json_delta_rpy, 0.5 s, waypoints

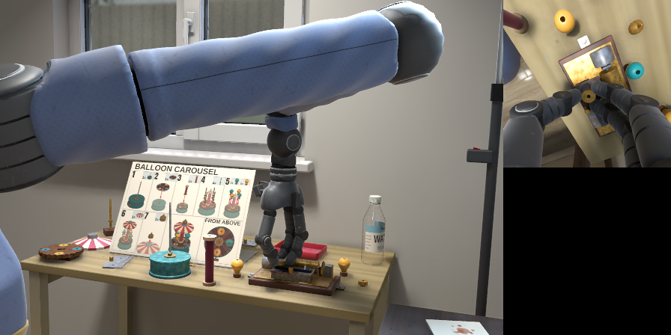R 757 -317 69, 0 1 -100, 92 -39 0, 12, tips 0 -20 177, 15 15 179, -15 15 178. Camera -418 -803 446, 89 43 -14, 43 -90 2

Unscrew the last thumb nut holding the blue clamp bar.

{"arm": {"position": {"x": -0.7, "y": -1.7, "z": -0.4}, "rotation": {"roll": -0.1, "pitch": -0.2, "yaw": 43.1}, "grip": 0.00, "thumb": {"thumb_x": 0.0, "thumb_y": 9.4, "thumb_z": -3.2}, "index": {"index_x": 0.0, "index_y": -5.7, "index_z": -2.9}, "middle": {"middle_x": 0.0, "middle_y": -6.6, "middle_z": -2.5}}}
